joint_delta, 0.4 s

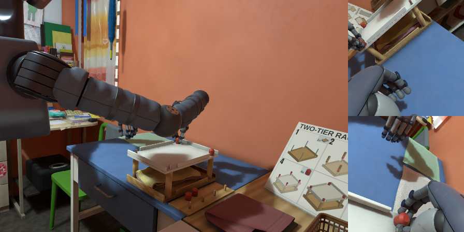R joints 67 26 -54 60 89 -77 -54, 649 -139 133, 0 1 -100, 21 98 0, 12, tips 15 33 124, 24 61 125, 6 59 125, -10 43 56, -22 41 51. L joints 71 42 -78 82 107 -65 -58, 556 144 97, 0 0 -100, -1 100 0, 36, tips 15 -22 124, 21 -72 125, 4 -72 125, -12 -73 122, -27 -74 109. Torso joints 673. Base. Camera -139 -875 432, 70 69 -18, 71 -70 7

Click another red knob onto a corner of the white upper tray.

R499502500505499500503499t500499500i500501500m500501500r500500500l500500500 L500501500502499501501499t500500500i500500500m500501500r500500500l500501500 B500500500
